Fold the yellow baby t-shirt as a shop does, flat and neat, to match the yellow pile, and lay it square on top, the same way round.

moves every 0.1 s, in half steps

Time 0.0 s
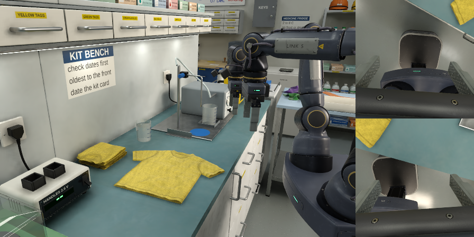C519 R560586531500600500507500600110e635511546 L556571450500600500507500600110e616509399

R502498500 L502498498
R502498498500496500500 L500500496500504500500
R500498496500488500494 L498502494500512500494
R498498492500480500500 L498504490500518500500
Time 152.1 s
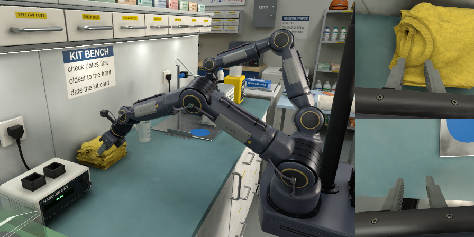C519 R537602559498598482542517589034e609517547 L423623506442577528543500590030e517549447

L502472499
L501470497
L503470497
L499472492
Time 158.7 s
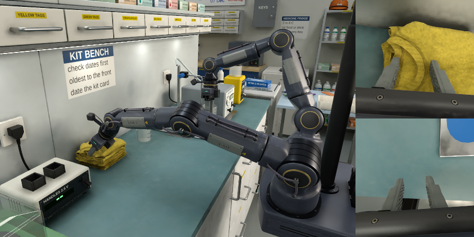C519 R537602559498598482542517589034e609517547 L413626513447576539543484589048e510567449

L504472499
L505472496
L506472498498500501500
L505470496
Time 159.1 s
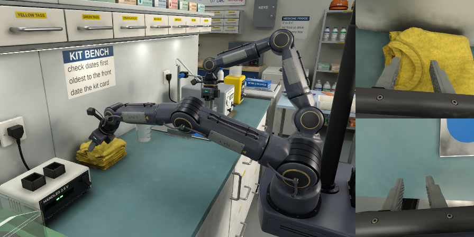C519 R537602559498598482542517589034e609517547 L413621513447576538543485589048e511564449

L504468494496500501500
L507470491496500501500
L509472484494500500500
L507470472492500501500
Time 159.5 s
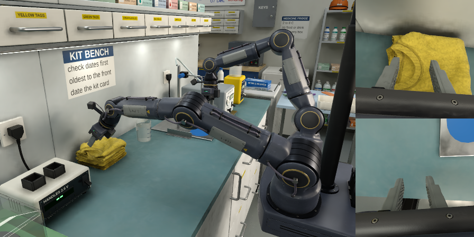C519 R537602559498598482542517589034e609517547 L414615511446577535543488590048e512560449

L507472461492500501500
L507474455493500503500
L507476450493500503500
L506478448492500501500
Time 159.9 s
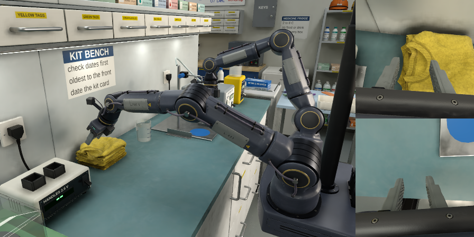C519 R537602559498598482542517589034e609517547 L415610502445578531543494590048e514552444

L506480448494500500500
L507482450494500500500
L506482453494500502500
L506486464
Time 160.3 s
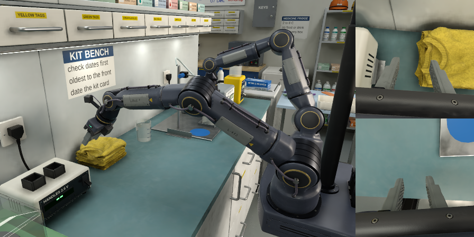C519 R537602559498598482542517589034e609517547 L416606492445579527543499590048e516546438

L504492477498500501500
L504496492
hold
hold
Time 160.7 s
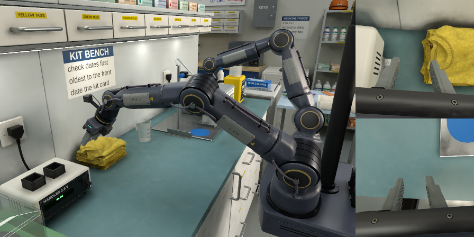C519 R537602559498598482542517589034e609517547 L416605489444579527543500590048e517545436

R506496498502500499504 L515492494499500498504
R507494497502500499509 L527484488499500496508
R511492494503500501500 L537476484499500496500
R511490494503500501511 L540476483496500495514
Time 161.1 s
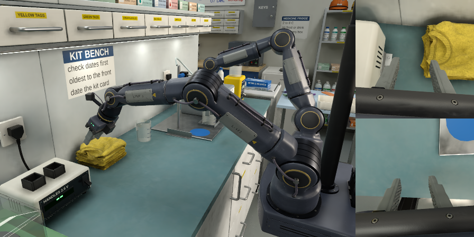C519 R538602558498599483542516589043e611516546 L420603487446580526543499590053e520540434

R511488494504500500500 L546476481496500495500
R513490495504500499507 L549474477498500494506
R515490494504500499500 L552474474497500493500
R515488494504500499508 L557476474496500491506e529468470
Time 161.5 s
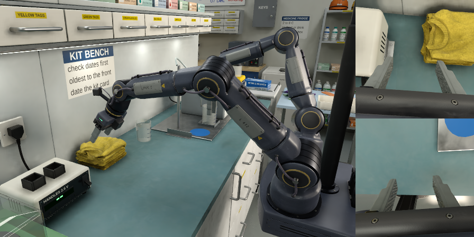C519 R541600557498599486542514590056e613515545 L430598483449583524543500590068e526532429

R514486492506500500500 L560478473496500491500
R514488492506500500508 L562480470496500491506
R514488492504500500500 L565480469494502489500
R514486492504502499508 L568482470494502489506
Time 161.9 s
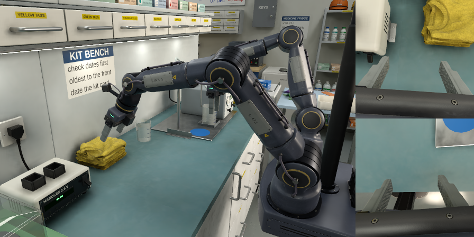C519 R543597556498599490542510590072e617514544 L443594477455587522543500590080e534525423

R516486492506500498500 L570482469493500488500
R516486492506500500507 L568484470493500488506
R516488492504500500500 L568484470495500487500
R514488492504500500507 L565486469496500489506
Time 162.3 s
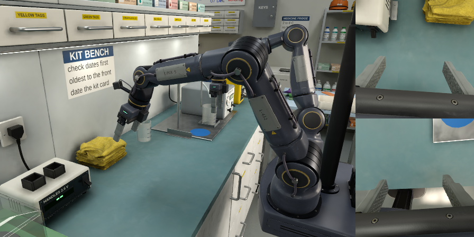C519 R546594554499600493543506590087e620512542 L457590470463591518543500590092e542519417

R514488492504500499500 L565488469496500489500
R515488494504500499507 L562490472494500489505
R513488495504500500500 L559492476494500489500
R513488495504500500505 L558492474496500489504
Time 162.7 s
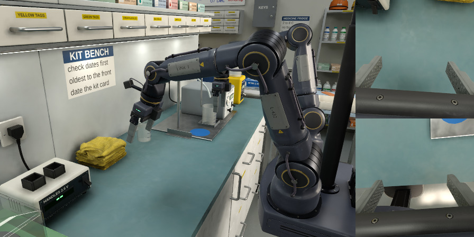C519 R549592553499600496543503590101e623512541 L470588465469594515543500590103e550515412

R512490493504500499500 L554494473496500491500
R511490494504500499504 L549496477495500493503
R509492496 L544498481495500493500
R509492496503502501500 L537498484498500494500
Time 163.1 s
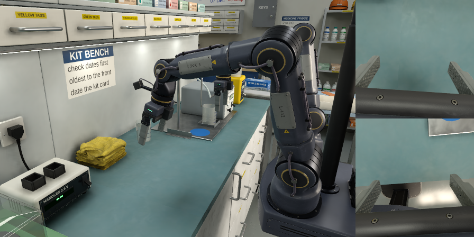C519 R551590552500600499543501590110e626511540 L480588460475596512543500590110e557513408

L522498490499500496500
R501498497502500499500
hold
R502500499
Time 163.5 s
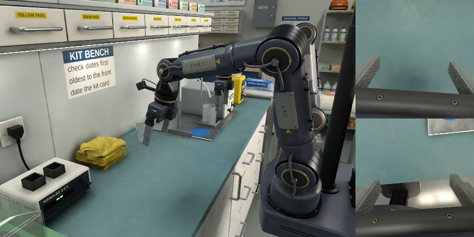C519 R551590552500600500543500590110e626511540 L483588458477597511543500590110e558513407

hold
hold
R503498501
R504498500
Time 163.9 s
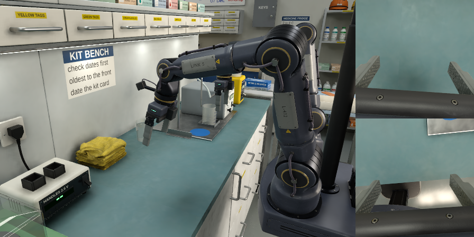C519 R551590552500600500543500590110e626511540 L483588458477597511543500590110e558513407

hold
hold
hold
hold
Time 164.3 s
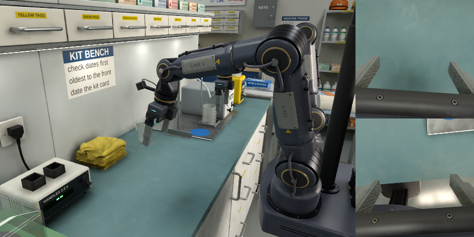C519 R552590552500600500543500590110e627511540 L483588458477597511543500590110e558513407

hold
hold
hold
hold
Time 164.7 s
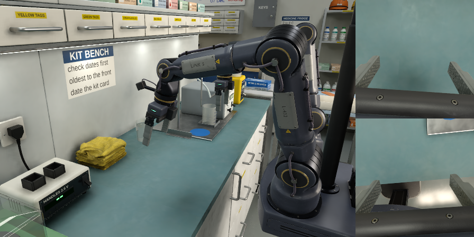C519 R552590552500600500543500590110e627511540 L483588459477597511543500590110e558513407

done
